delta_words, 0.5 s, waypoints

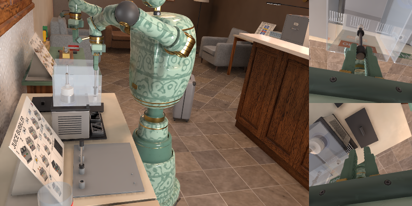R -433 330 1646, 0 100 0, 7 0 100, 15. L -253 390 1336, 0 100 0, -27 0 96, 16. Base. Camera 762, 4 38 92, 99 -10 0

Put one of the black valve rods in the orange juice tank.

R near 1 L down 28 tipaway 0 close 16 B500500501
